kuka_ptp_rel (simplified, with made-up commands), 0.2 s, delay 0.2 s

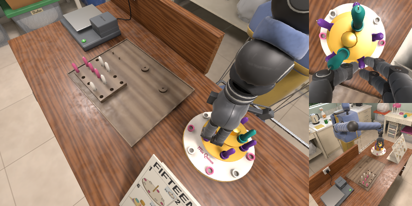R joints 114 10 -109 107 -67 16 154, 665 126 150, 3 5 -100, 84 55 5, 5, tips 0 -15 177, 15 17 179, -15 8 176. Torso joints 576. Camera 898 178 594, -26 -43 -86, -85 52 0

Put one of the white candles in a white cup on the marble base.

PTP_REL {A1 0.28, A2 0.11, A3 0.23, A4 -0.03, A5 -0.23, A6 0.35, A7 -0.09}
GRIP(22.9)
SET_thumb({thumb_x 0.0, thumb_y -2.6, thumb_z 0.5})
SET_index({index_x 0.0, index_y 0.0, index_z -0.5})
SET_middle({middle_x 0.0, middle_y 5.4, middle_z 0.6})
